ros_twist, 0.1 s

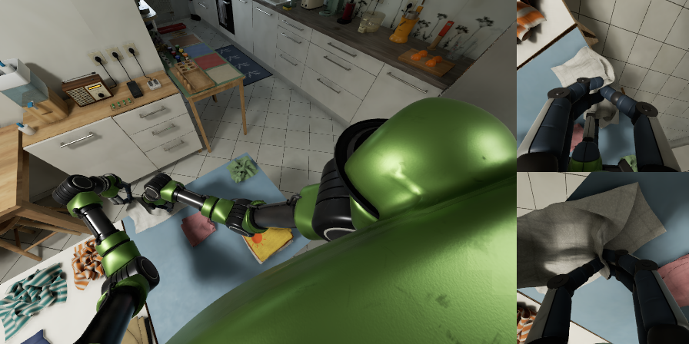R 580 150 855, 0 0 -100, -54 -84 0, 0, tips 0 -6 143, 12 6 145, -12 6 145. L 674 254 935, 0 0 -100, 82 -57 0, 0, tips 0 5 143, 12 -7 146, -12 -4 144. Base. Camera 91 -38 1649, 43 -31 -85, -58 -82 0

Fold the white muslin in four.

right_twist: {linear: {x: 0.050, y: -0.065, z: 0.076}, angular: {x: -0.01, y: 0.00, z: 0.22}}
right_gripper: {position: 0.000}
right_thumb: {thumb_x: 0.000, thumb_y: 0.000, thumb_z: 0.000}
right_index: {index_x: 0.000, index_y: 0.000, index_z: 0.000}
right_middle: {middle_x: 0.000, middle_y: 0.000, middle_z: 0.000}
left_twist: {linear: {x: 0.000, y: 0.000, z: 0.000}, angular: {x: 0.00, y: 0.00, z: 0.00}}
left_gripper: {position: 0.000}
left_thumb: {thumb_x: 0.000, thumb_y: 0.000, thumb_z: 0.000}
left_index: {index_x: 0.000, index_y: 0.000, index_z: 0.000}
left_middle: {middle_x: 0.000, middle_y: 0.000, middle_z: 0.000}
cmd_vel: {linear: {x: 0.000, y: 0.000}, angular: {z: 0.00}}
